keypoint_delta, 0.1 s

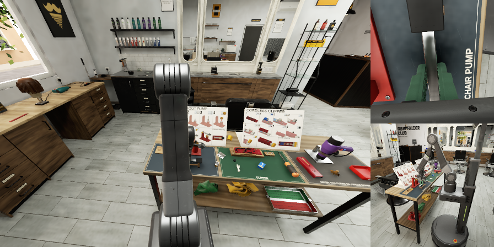R 16 656 525, 0 100 0, -9 0 -100, 14. Base. Camera 1551, 0 57 82, 100 0 0

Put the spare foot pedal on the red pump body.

R504467514498501487501501515 B500500500
